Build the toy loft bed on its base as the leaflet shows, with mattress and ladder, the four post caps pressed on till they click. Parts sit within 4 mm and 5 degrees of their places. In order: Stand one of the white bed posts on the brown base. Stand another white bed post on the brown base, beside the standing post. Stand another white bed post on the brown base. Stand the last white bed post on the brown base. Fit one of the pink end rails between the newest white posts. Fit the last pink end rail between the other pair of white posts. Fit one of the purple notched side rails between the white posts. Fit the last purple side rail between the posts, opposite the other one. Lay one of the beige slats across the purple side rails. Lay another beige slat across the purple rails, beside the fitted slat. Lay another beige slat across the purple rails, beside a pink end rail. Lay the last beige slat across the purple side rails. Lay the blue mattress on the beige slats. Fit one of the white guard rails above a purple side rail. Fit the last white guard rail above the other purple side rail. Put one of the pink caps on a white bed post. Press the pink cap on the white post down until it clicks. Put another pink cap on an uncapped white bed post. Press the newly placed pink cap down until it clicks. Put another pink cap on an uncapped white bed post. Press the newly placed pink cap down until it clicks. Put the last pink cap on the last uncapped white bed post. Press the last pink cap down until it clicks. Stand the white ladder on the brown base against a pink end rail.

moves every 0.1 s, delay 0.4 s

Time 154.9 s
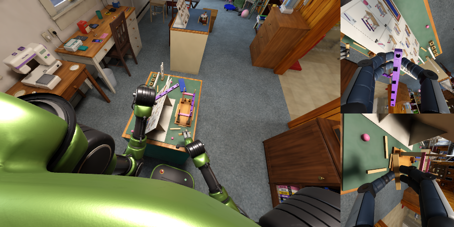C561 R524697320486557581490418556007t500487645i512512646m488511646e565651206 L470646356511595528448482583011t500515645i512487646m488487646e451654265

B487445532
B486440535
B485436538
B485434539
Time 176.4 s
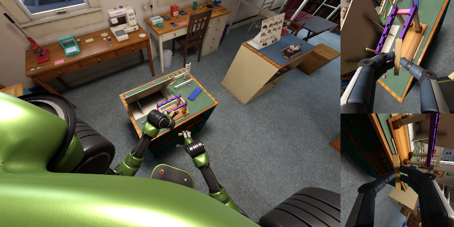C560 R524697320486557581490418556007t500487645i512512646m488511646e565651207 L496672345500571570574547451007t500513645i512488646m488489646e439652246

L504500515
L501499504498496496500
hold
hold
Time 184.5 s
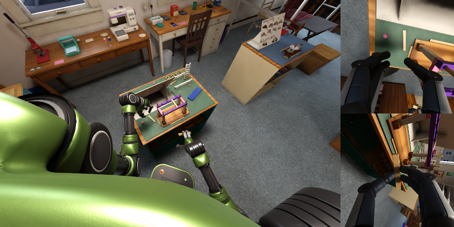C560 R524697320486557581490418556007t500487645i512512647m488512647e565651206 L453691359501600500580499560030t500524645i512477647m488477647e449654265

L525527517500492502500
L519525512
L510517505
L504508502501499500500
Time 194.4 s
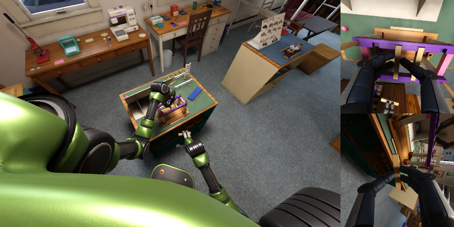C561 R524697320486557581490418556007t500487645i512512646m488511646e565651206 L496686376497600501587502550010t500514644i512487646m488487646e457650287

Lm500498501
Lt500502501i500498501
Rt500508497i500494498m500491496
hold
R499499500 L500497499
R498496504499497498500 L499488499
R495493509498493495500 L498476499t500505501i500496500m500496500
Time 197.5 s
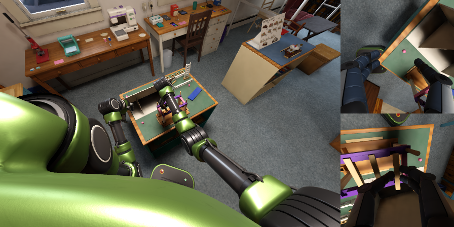C561 R488681369475596490417474450007t500487645i512512646m488511646e526627288 L427678349496600504537498593075t500547646i512455647m488454647e452654254

hold
hold
Ri500493497m500493497
hold
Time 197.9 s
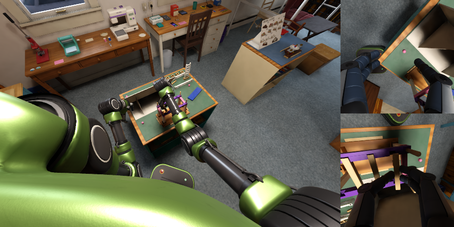C561 R488681369475596491418474450007t500487645i512512646m488511646e525627287 L427678349496600504537498593075t500547646i512455647m488454647e452654255

hold
hold
hold
hold
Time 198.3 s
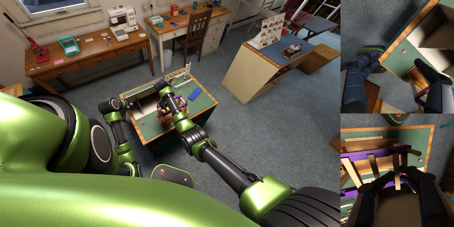C561 R488681369475596490418474450007t500487645i512512646m488511646e525627288 L427678349496600504537498593075t500547646i512455647m488454647e452654254

L501499498
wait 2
R501502499500499500500
R501505499500498500500
R501506499
R501505499
R502503497
R502502495
R502501496498500499500
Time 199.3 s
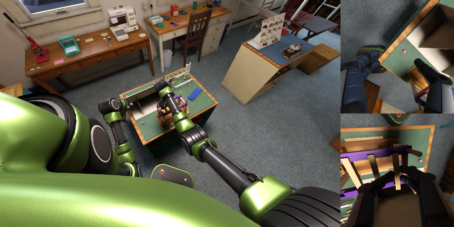C561 R488682369476596490418474449007t500487645i512512646m488511646e525627288 L427678348496600504537498593075t500547646i512455647m488454647e452654254

R501500497497500498500
R502500500497500498500
R503500501
R503501501500500498500
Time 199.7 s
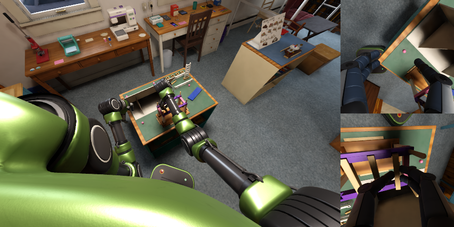C561 R488684368476596490418474448007t500487645i512512646m488511646e526627287 L427678348496600504537498593075t500547646i512455647m488454647e452654254

R501501500502500496500
R498501499505500491500
R497501498508500487500
R496502497509500486500
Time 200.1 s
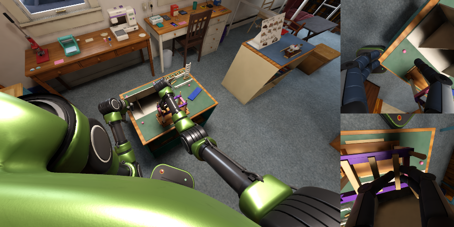C561 R488684368477597487418474449007t500487645i512512646m488511646e525625289 L427678348496600504537498593075t500547646i512455647m488454647e452654254

R496503496508500488500
R498503497505500491500
R500503498503500494500
hold
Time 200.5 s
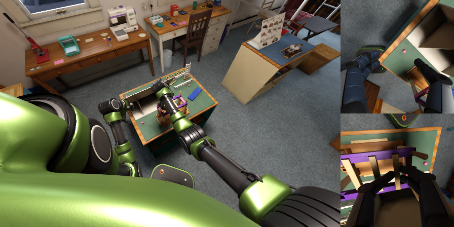C561 R488685369486599491416483448007t500487645i512512646m488511646e522625288 L427678348495600504537498593075t500547646i512455647m488454647e452654254

R500501498501500499500
hold
hold
hold
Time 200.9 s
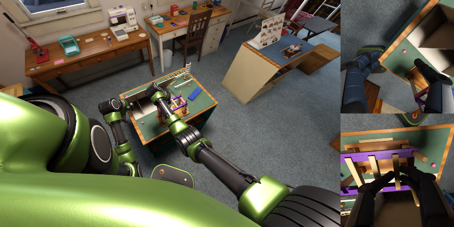C561 R488686368498600498415497447007t500487645i512512646m488511646e519625286 L428678349496600504537498593075t500547646i512455647m488454647e452654254

Rt500506498i500495499m500494498
R501500499t500502499i500498499m500498499
Rt500499500i500501500m500501500
Rt500498500i500502500m500502500
Rt500497500i500503500m500503500
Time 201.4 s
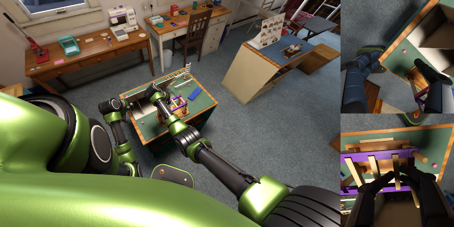C561 R488686368499600499415498447007t500487645i512512646m488511646e519625286 L427678349496600504537498593075t500547646i512455647m488454647e452654254

Rt500496500i500504500m500504500
hold
Ri500503500m500504500
Ri500502500
hold
Rt500499500i500501500
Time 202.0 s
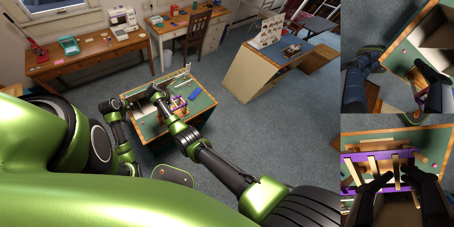C561 R488687368499600499415498447016t500482645i512515646m488515646e519625286 L427678348496600504537498593075t500547646i512455647m488454647e452654254

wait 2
R500488499
R499476499t500496500i500505500m500505500
R501466500
R505465502501501499500
R515475504501503499500
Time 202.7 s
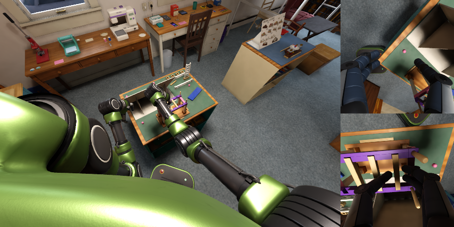C561 R488687368499600499415498447020t500480645i512518646m488518646e519625286 L427678348496600504537498593075t500547646i512455647m488454647e452654254

R526488504502504500500t500499500
R539501495503506500500
R549509484504507501500
R556513474505509501500
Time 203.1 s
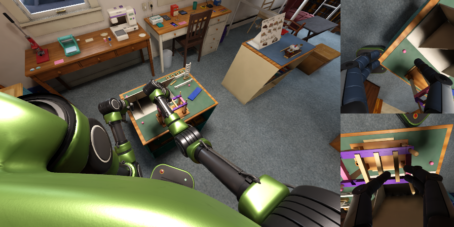C561 R488678369499600499415499448028t500477645i512522646m488522646e519625286 L427678348496600504537498593075t500547646i512455647m488454647e452654254

R558514468505510501500
R558517465505511502500
R556520464505512502500
R555524465506515503500
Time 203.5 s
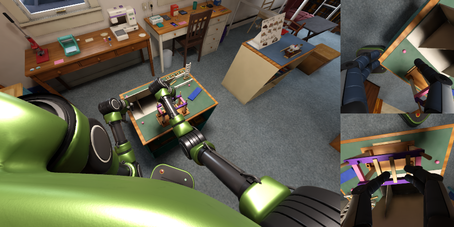C561 R499676368499600502412500453030t500476645i512523646m488523646e525630283 L428678348496600504537498593075t500547646i512455647m488454647e452654254

R553527467506517504500
R551530469506519505500
R546530472505519505500
R536526477504517504500
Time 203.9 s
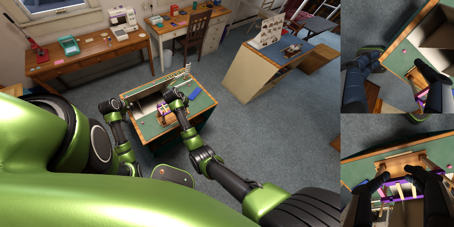C561 R518681358497600509407500464030t500476645i512523646m488523646e537643269 L427678349496600504537498593075t500547646i512455647m488454647e452654255

R526519483503513503500
R514511490502508502500
R507505495
hold
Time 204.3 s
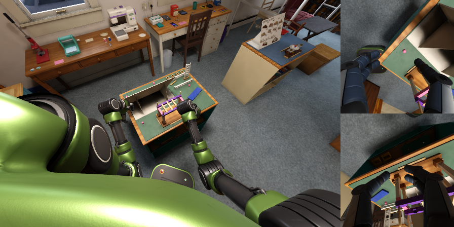C561 R535691348494598517401497484030t500476645i512523646m488523646e546650254 L427678349496600504537498593075t500547646i512455647m488454647e452654255

hold
hold
B501498502
B504492508
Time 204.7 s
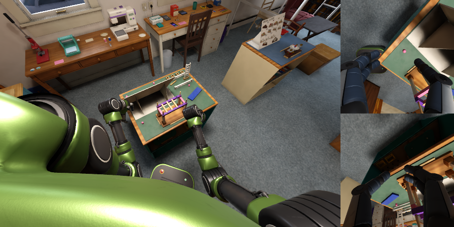C561 R541696344493598520400494496030t500476645i512523646m488523646e549652249 L427678349496600504537498593075t500547646i512455647m488454647e452654255

B508483516
B512474525
B517465533
B521458540
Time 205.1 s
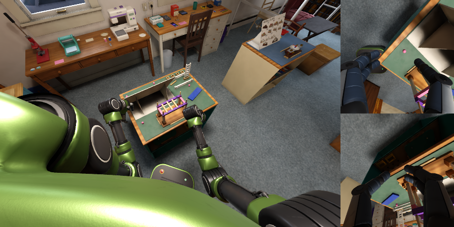C561 R542696344494598520400494496030t500476645i512523646m488523646e550652249 L427678349496600504537498593075t500547646i512455647m488454647e452654255

B524452547
B527447552
B530443556
B531440558
